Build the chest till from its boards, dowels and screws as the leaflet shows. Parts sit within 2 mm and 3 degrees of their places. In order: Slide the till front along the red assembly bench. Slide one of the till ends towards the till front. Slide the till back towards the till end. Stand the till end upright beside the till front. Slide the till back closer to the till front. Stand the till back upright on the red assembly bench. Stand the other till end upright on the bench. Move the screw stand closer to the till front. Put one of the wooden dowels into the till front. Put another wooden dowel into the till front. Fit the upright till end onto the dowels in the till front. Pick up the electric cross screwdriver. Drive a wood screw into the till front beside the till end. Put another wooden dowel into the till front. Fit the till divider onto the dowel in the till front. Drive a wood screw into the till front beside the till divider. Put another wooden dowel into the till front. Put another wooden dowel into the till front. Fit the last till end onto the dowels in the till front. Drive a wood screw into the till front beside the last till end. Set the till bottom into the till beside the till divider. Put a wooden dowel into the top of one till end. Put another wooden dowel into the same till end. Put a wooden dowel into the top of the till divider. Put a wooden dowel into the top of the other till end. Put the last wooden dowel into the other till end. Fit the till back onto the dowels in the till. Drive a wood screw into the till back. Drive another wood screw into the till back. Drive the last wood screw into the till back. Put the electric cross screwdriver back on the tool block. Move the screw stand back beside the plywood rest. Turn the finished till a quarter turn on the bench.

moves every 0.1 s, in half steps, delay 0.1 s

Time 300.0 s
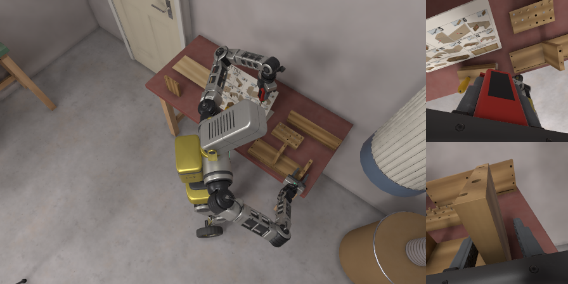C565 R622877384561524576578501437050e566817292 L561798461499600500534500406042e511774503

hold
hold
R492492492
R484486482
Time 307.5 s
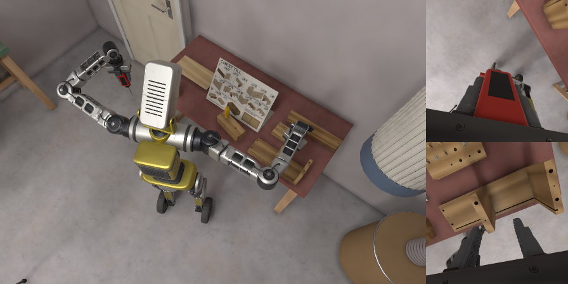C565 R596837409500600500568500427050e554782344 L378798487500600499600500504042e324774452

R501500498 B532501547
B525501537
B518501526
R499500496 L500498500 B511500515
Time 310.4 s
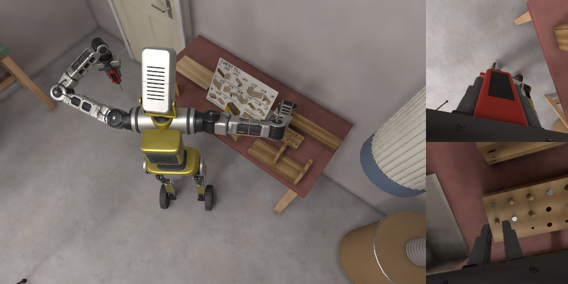C565 R596880460500600500577500437018e569787405 L366798493500600499598500519042e317774450

R502522500
R500514500
hold
R500502498
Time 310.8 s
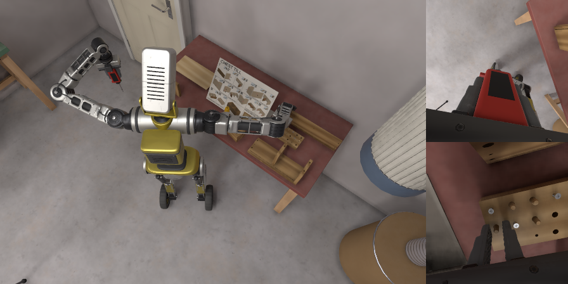C565 R597884460500600500577500436018e569788408 L366798493500600499598500519042e317774450

R500502498500500500482
hold
R500500500
hold
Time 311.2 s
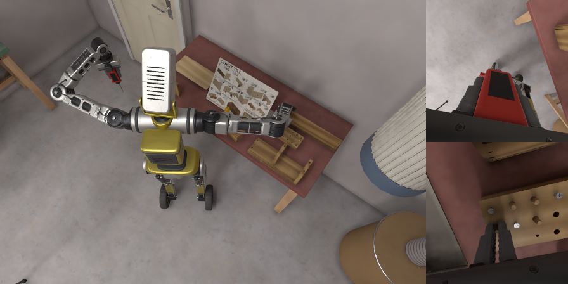C565 R596885460500600500577500436006e569788408 L366798493500600499598500519042e317774450

hold
hold
hold
hold
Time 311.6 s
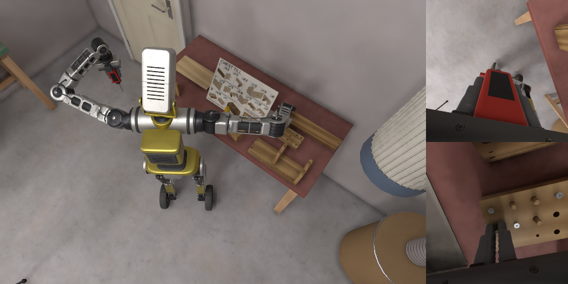C565 R596885460500600500577500436006e569788408 L366798493500600499598500519042e317774450

hold
R502500498
hold
hold
hold
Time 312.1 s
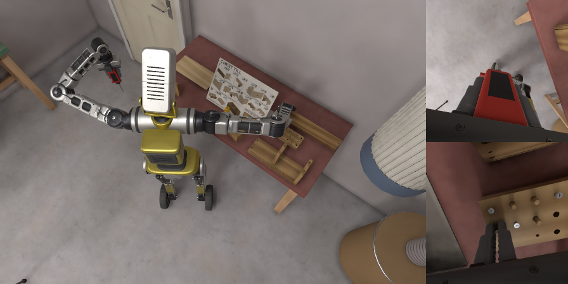C565 R596885460500600500577500437006e569787408 L366798493500600499598500519042e317774450

hold
hold
R500492500
R500480498
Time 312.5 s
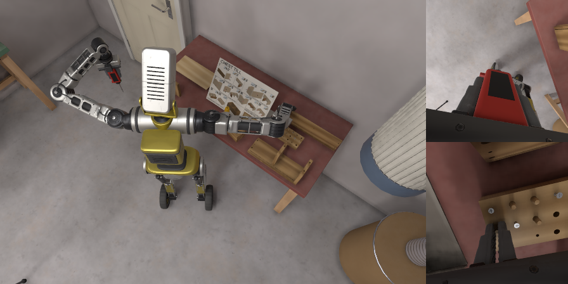C565 R596885460500600500577500436006e569787408 L366798493500600499598500519042e317774450

R496460497500498500500
R487440494500496500500
R469428478500488500500e487490433
R446430459500480500500e476488412
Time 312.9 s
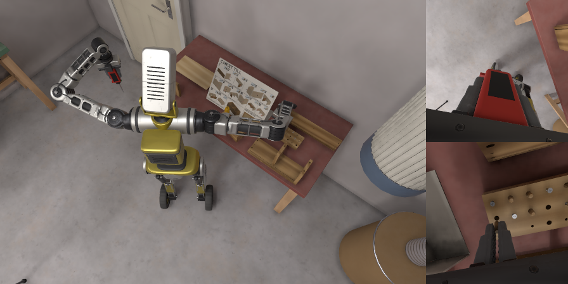C565 R594874458501600500579500439006e568785397 L366798493500600499598500519042e317774450

R419454438500472502500e467480408
R401482425498464502500e462480412
R393498422498460500500
R393508424500460502500
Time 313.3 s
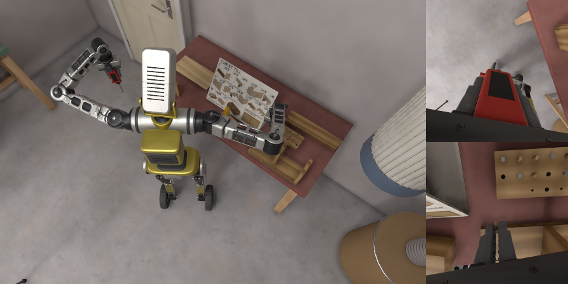C565 R576866444501600500591499459006e559780378 L366798493500600499598500519042e317774450

R404528432500466502500e463480449
R418546446500472502500e478492471
R445552465498480502500
R469546478498488502500
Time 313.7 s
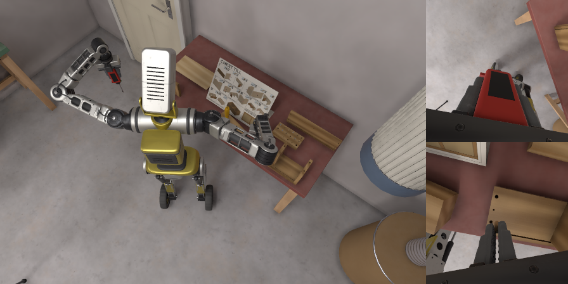C565 R556873430501600500598499482006e554778371 L366798493500600499598500519042e317774450

R486528488
R495510495
R500502498
hold
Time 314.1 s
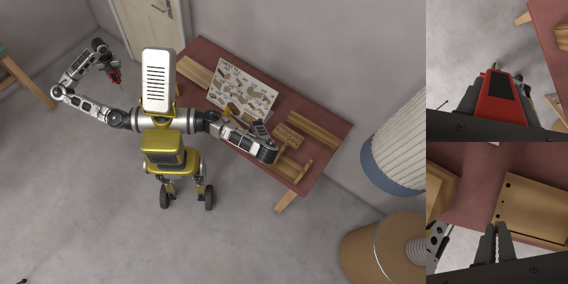C565 R554878428500600500599500485006e555778372 L366798493500600499598500519042e317774450

hold
R502506502
R504514501
R504522501
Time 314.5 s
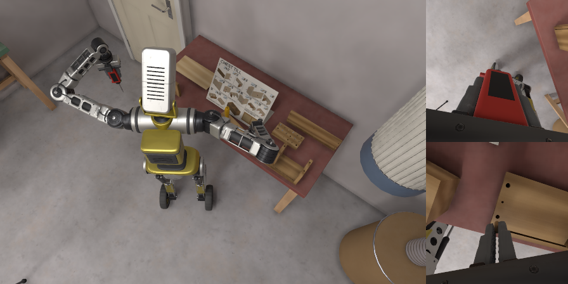C565 R554879428500600500599500485006e555778372 L366798493500600499598500519042e317774450

R502528500502500500500
R502526500
R500520500
R500514502
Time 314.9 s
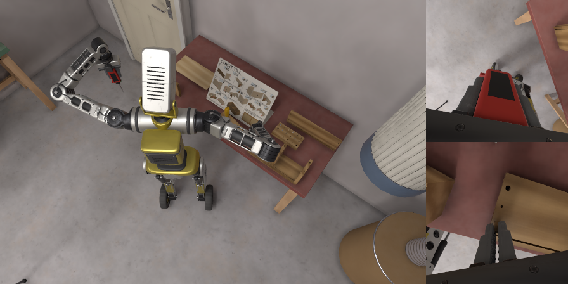C565 R555884428500600500599500485006e558780375 L366798493500600499598500519042e317774450

R502510502
R502506500500500500500
hold
hold
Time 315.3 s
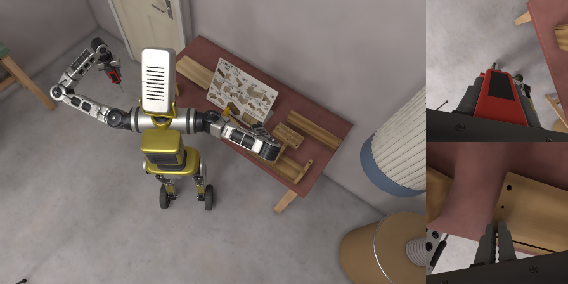C565 R554886428500600500599500485006e558781376 L366798493500600499598500519042e317774450

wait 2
R504502501e497508494
R504500501500500500515e497506494
R504500499500500500510
hold
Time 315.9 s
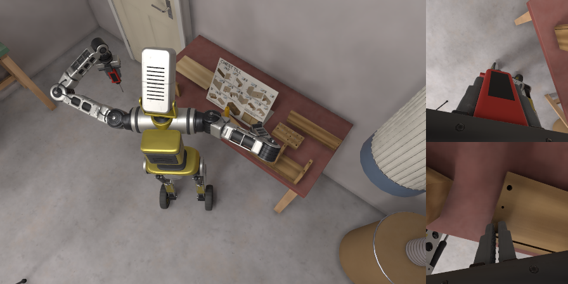C565 R555886429500600500599500485015e558782376 L366798493500600499598500519042e317774450

R500500500
R500498500
R500492502
R500484502
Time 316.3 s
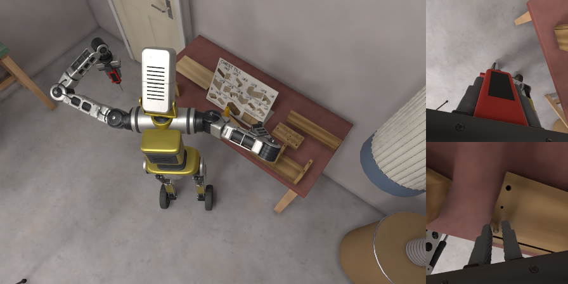C565 R555885429500600500599500485016e558781376 L366798493500600499598500519042e317774450

R500478502
R500478500
R500488500
R500496500
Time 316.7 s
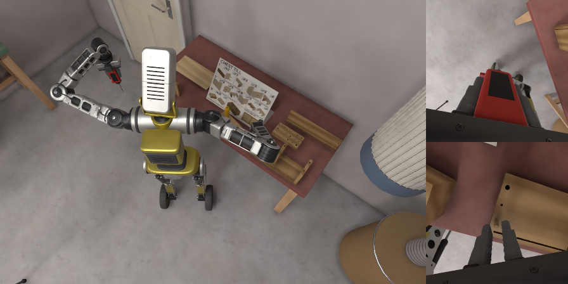C565 R555881429500600500599500485016e557780374 L366798493500600499598500519042e317774450

hold
R500500500500500500484
hold
hold
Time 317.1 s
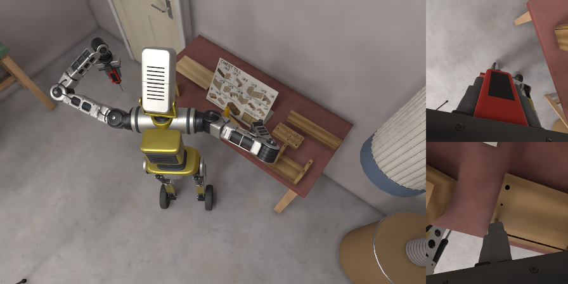C565 R555881429500600500599500485000e557780374 L366798493500600499598500519042e317774450

hold
R500502500
R500506500
R500510498
R500516498
R502522500
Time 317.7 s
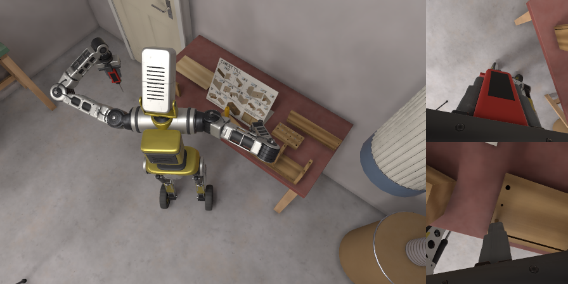C565 R555883429500600500599500486000e557780375 L366798493500600499598500519042e317774450

R500522500
R500526500
R500526500
R500526500
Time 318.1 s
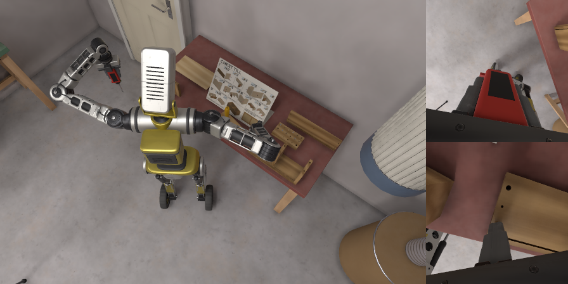C565 R555885429501600500599499486000e558781376 L366798493500600499598500519042e317773450

hold
R500528500
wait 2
R502520500
R502512500
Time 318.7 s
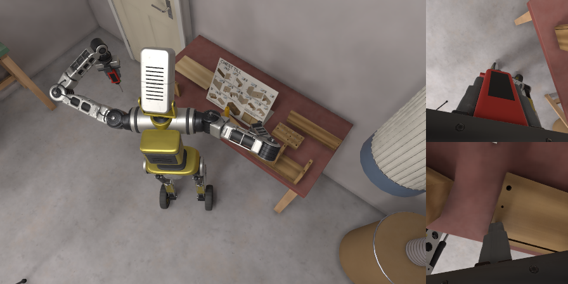C565 R555885429501600500599499486000e558781376 L365798492501600499598500519042e317774450

R502492500e492502489
R508472503
R532458514502496500500
R562462524500490500518
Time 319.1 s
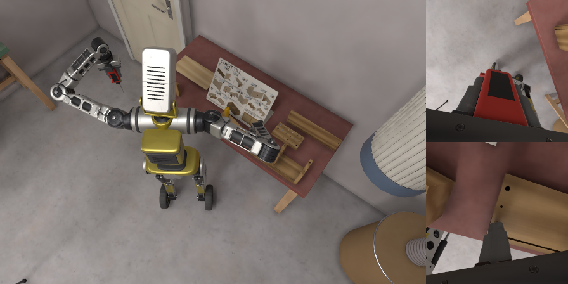C565 R556881429500600500599500486000e557779374 L366798493500600499598500519042e317774450

R592478538500488500500e518504528
R613494547500486500500e528520543
R622500550500484500500e534526558
R622502550500484498500e533524566
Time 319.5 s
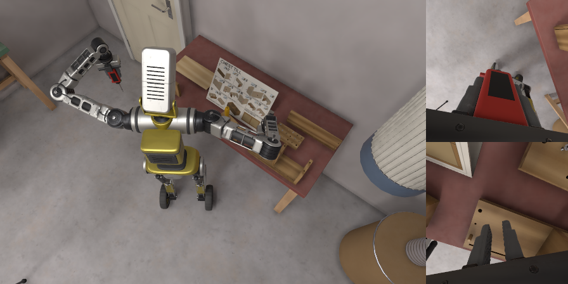C565 R578876438500600500600500496018e562782383 L366798493500600499598500519042e317773450

R619500546500484498500e529520569
R613498543500484498500e528520573
R589496534500488498500e519512566
R558498523500492498500e510510547
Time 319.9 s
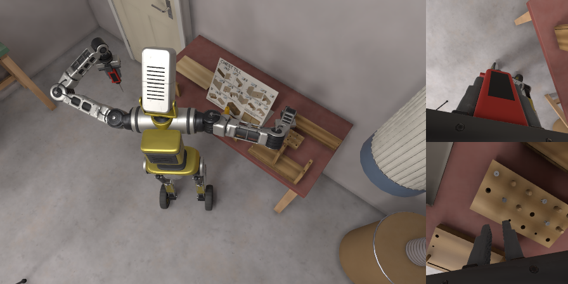C565 R601876448500600500600500506018e567786395 L366798493500600499598500519042e317774450

R528500510
R508500501
hold
hold
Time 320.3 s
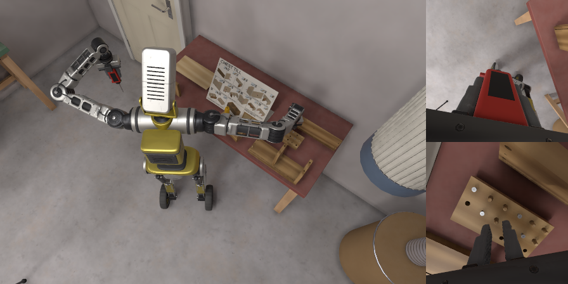C565 R609876451500600500599499510018e568787401 L366798493500600499598500519042e317774450

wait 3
R500502498
hold
R500502500
hold
hold
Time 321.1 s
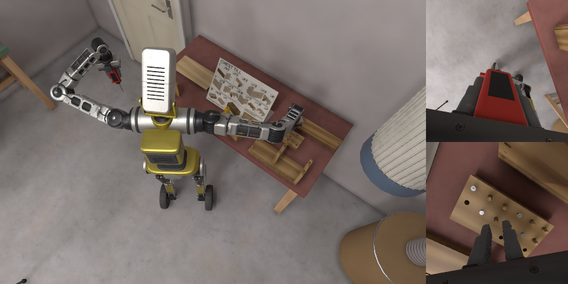C565 R609876450501600500600499510018e568787401 L366798493500600499598500519042e317774450

R500508500
R500516500
R502526500
R500532500500498502500
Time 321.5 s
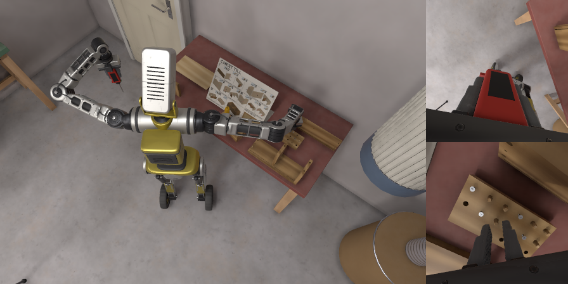C565 R609879450501600500600499510018e569787403 L366798493500600499598500519042e317774450

R500530500
R500522498
R500514500
R500508502
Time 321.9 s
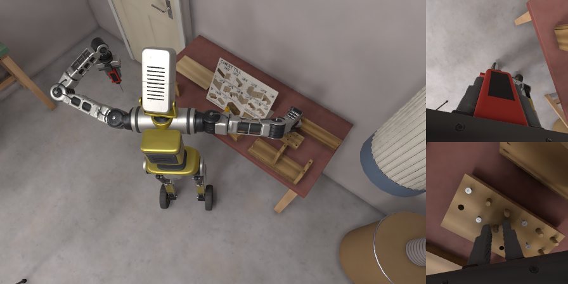C565 R609885450500600500599500511018e569788407 L366798493500600499598500519042e317774450

hold
hold
R500500500500500500482
hold
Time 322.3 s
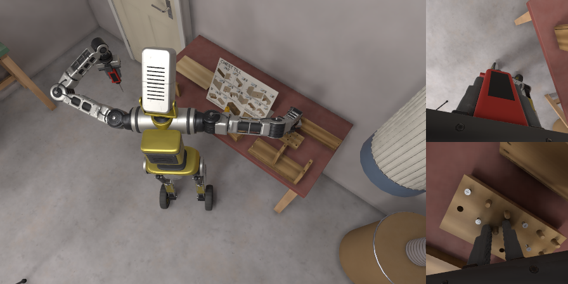C565 R609885451500600500599500511015e569788407 L366798493500600499598500519042e317774450

hold
hold
hold
hold
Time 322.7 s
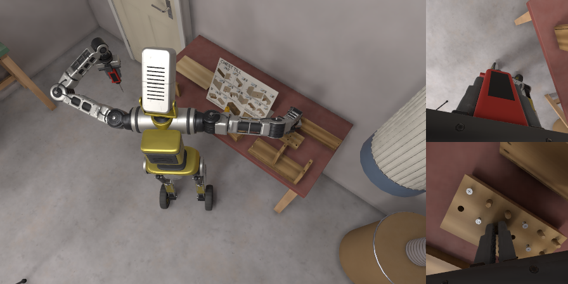C565 R609885450500600500599500511006e569788407 L366798493500600499598500519042e317774450

hold
hold
R500498502
hold
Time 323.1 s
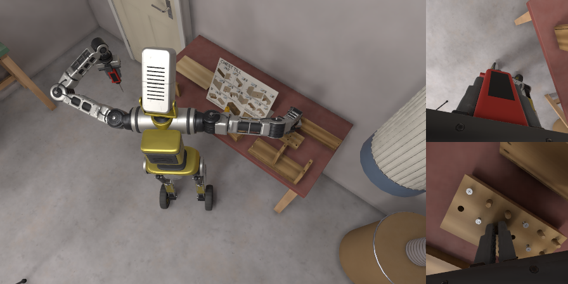C565 R609885450500600500599500511006e569788407 L366798493500600499598500519042e317774450

hold
hold
hold
hold
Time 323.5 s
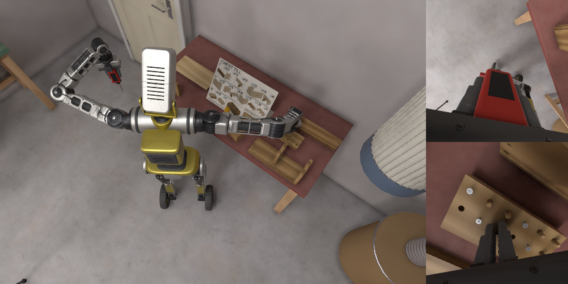C565 R609885451500600500599500511006e569788407 L366798493500600499598500519042e317774450

hold
hold
hold
hold
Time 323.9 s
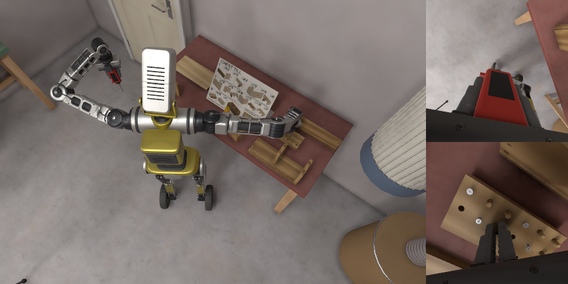C565 R609885451500600500599500511006e569788407 L366798493500600499598500519042e317774450

hold
hold
R502492500
R502482500
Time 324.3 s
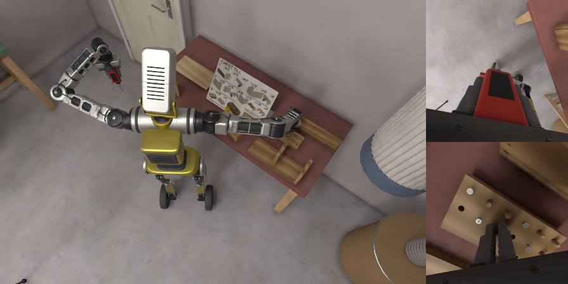C565 R609884451500600500599500511006e569788407 L366798493500600499598500519042e317774450

R498464500
R490448497502502500500
R469434492500506500500
R444428487500510500500e482490428
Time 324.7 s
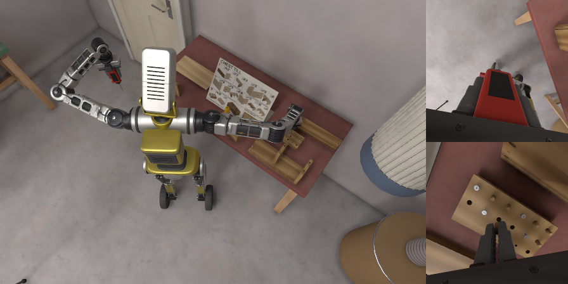C565 R605873450500600501600500509006e568786398 L366798493500600499598500519042e317774450

R417448481500514500500e476488427
R392476478500516502500e475490435
R382496476498518502500e474488443
R383510473498520502500e478486457
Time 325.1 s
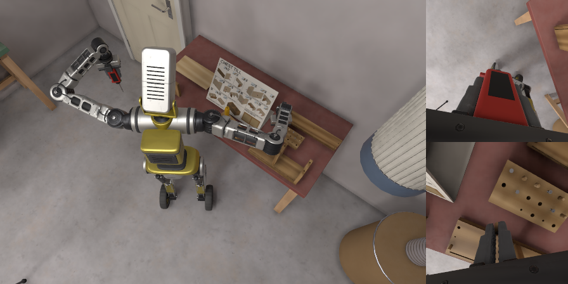C565 R587865446501600501600499499006e563784385 L366798493500600499598500519042e317773450

R398530475500518502500e484492472
R419548481500514502500e495500491
R446550487500508502500e503502506
R471540494500504502500e508502515
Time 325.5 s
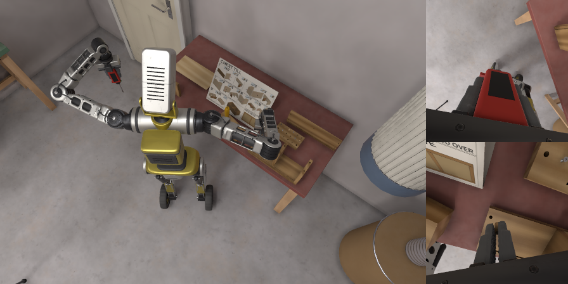C565 R567873442501600500599499487006e560782379 L366798493500600499598500519042e317774450

R487526496
R496510497
hold
R500500500
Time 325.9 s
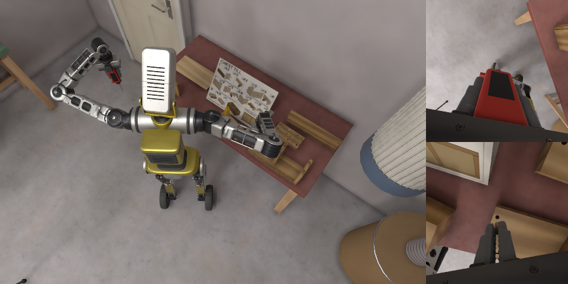C565 R564877441500600500599500485006e561782381 L366798493500600499598500519042e317774450

hold
hold
R500508500
R502514500
R502522502500502498500
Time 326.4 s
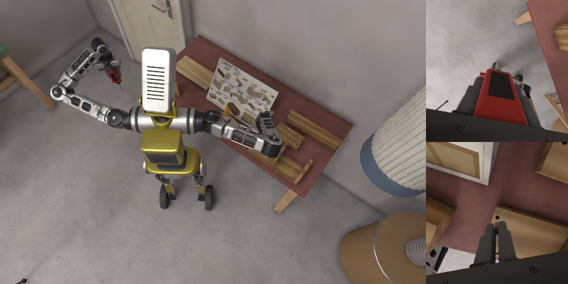C565 R564878441500600500599500486006e561783381 L366798493500600499598500519042e317774450

R502526502
R502524500
R500520498
R500514500
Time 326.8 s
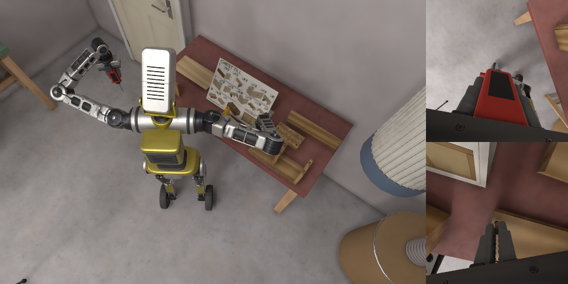C565 R564884441501600500599499485006e563784385 L366798493500600499598500519042e317774450

R502508500
R502504502500500500500
hold
hold
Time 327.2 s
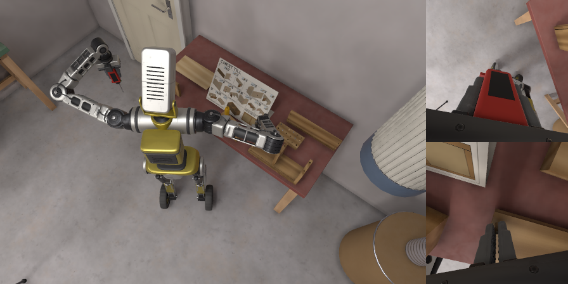C565 R564885441501600500599499485006e564784386 L366798493500600499598500519042e317774450

hold
hold
hold
R500500500500500500514
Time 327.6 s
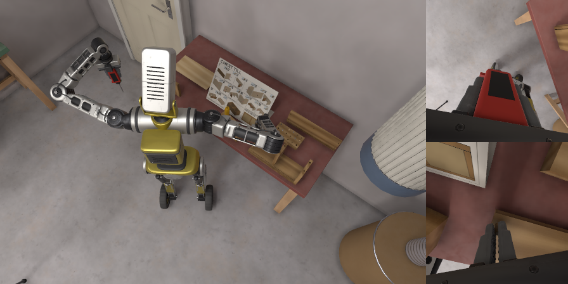C565 R564886441500600500599500485006e564784386 L366798493500600499598500519042e317774450

R500498500500500500510
hold
R500500498
R500500498
R500492498
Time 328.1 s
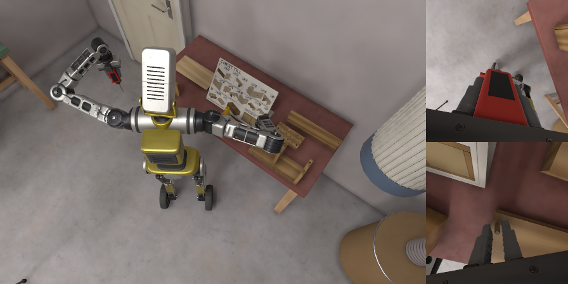C565 R564885441500600500599500485016e564784386 L366798493500600499598500519042e317774450

R500484498
R500480498
R498480498e492504483
Re494504489
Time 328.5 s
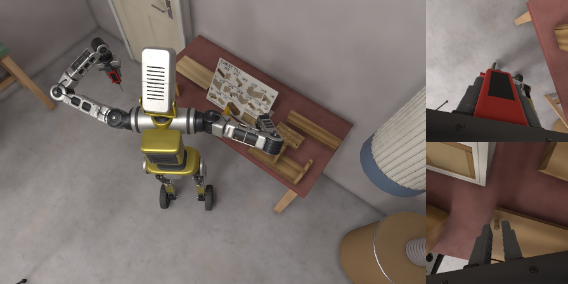C565 R564882441501600500599499485016e563783384 L366798493500600499598500519042e317774450

R500498500
hold
R500500500500500500484
hold
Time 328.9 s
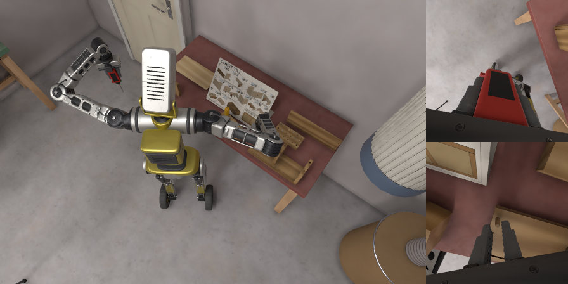C565 R564881441500600500599500485016e562783383 L366798493500600499598500519042e317774450

hold
hold
hold
R502506500
R502510500
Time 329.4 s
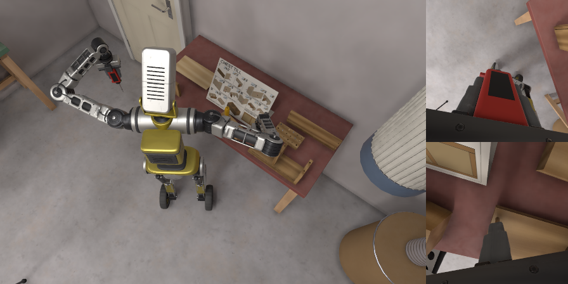C565 R564881441500600500599500485000e562783383 L366798493500600499598500519042e317774450

R500518500
R500522500
R500524500
R500530500
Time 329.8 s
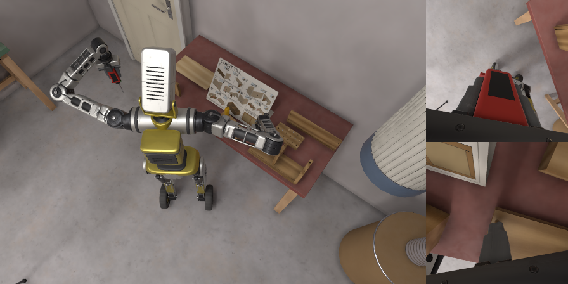C565 R564884441501600500599499484000e563784385 L366798493500600499598500519042e317774450

R500528500
R500528500
hold
R500530500
hold
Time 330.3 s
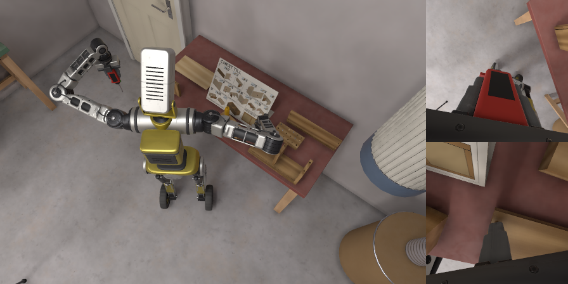C565 R564885441502600500599498485000e564784386 L365798492501600499598500519042e317774450

hold
R498522500
R500512498
R502492500
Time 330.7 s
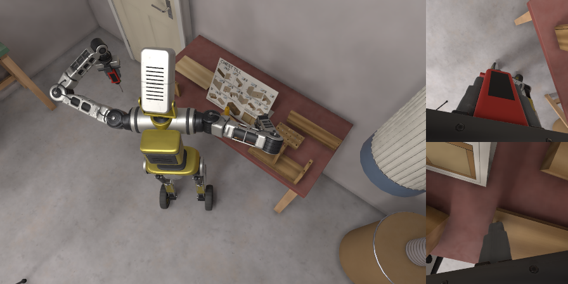C565 R564885441501600500599499484000e563784385 L366798493500600499598500519042e317774450

R498464502500498500540e489496477
R483426512500494502540e484490468
R471400524502492502540e482490468
R467388537502490502519e489492481
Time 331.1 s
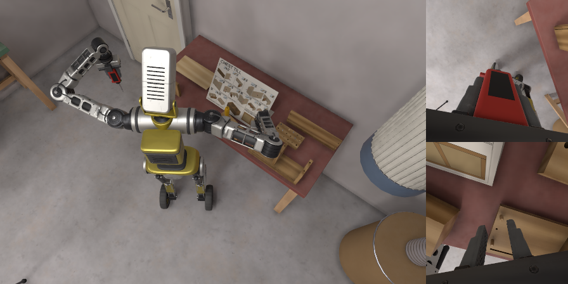C565 R562873443500600500599500487040e561783381 L366798493500600499598500519042e317773450

R466384547501490504500e500502500
R467388557503488504500e511506525
R462398566503484504500e524512541
R441424583503482504500e536514576
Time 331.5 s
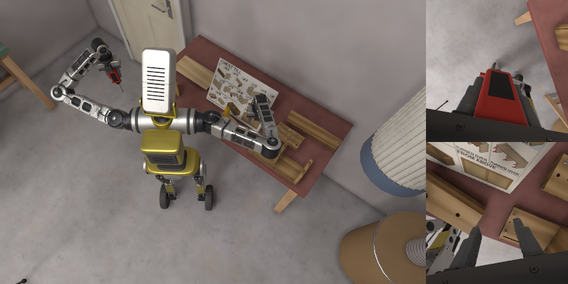C565 R554848454498600502600502496050e561783380 L366798493500600499598500519042e317774450

R416454598505478505500
R389478608505474505500
R369490608507474505500
R356498596509472505500
